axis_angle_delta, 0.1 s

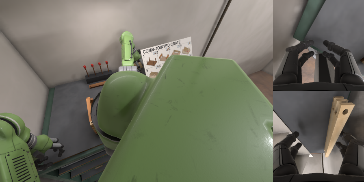R 150 -854 60, -35 -22 -91, 53 -85 0, 106, tips 18 -61 147, 18 61 147, -18 61 147, -18 -61 147. L 419 -140 44, 0 0 -100, -42 -91 0, 24, tips 18 20 147, 18 -20 146, -18 -20 147, -18 20 146. Base. Head -80 46. Camera 46 -84 573, 12 -68 -72, -99 -17 0

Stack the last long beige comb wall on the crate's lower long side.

right position: 0.0 0.0 -1.2; gripper: 10.6; thumb: 0.0 0.0 0.0; index: 0.0 0.0 0.0; middle: 0.0 -0.1 0.0; ring: 0.0 0.1 0.0
left position: 0.0 0.0 0.0; gripper: 2.4; index: 0.0 0.1 0.0; middle: 0.0 0.0 0.0; ring: 0.0 0.0 0.0
base: 0.0 0.0 0.0
